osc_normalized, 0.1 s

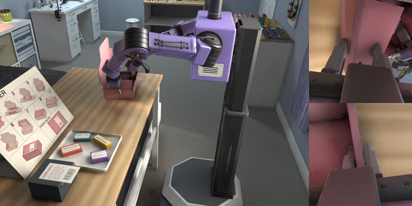R 540 -196 26, 55 -3 -84, 11 -99 11, 17. L 508 40 81, 6 -62 -78, 9 -78 62, 50. Base. Camera 90 1317 750, 15 -85 -50, -98 -18 1

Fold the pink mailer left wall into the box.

[0.000, 0.000, 0.000, 0.000, 0.000, 0.000, 0.82, 0.003, -0.011, -0.038, 0.109, 0.011, 0.000, 0.02, 0.000, 0.000, 0.000]
